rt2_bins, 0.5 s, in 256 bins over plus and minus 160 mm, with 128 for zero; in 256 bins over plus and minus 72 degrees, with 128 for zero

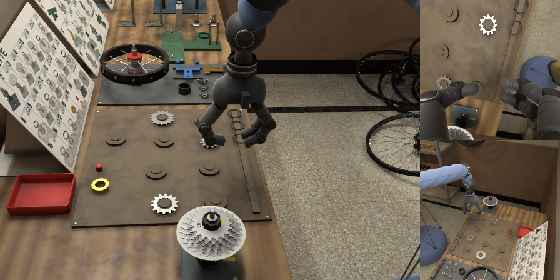R 536 -573 120, 1 0 -100, -85 53 -1, 40, tips 0 -32 159, 15 30 160, -15 30 160. Base. Camera 1137 -88 728, -58 -53 -62, -70 71 4

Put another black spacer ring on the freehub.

0 76 95 107 129 128 122 189 128 128 128 128 128 128 128 128 128 128 128 128
